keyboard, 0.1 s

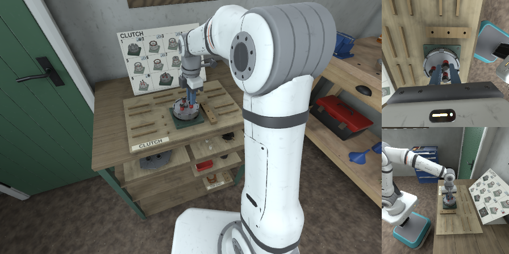R 1 452 545, 0 100 0, 43 0 -90, 20. Camera 569, 0 76 66, 100 0 0

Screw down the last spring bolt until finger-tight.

> w1 q12
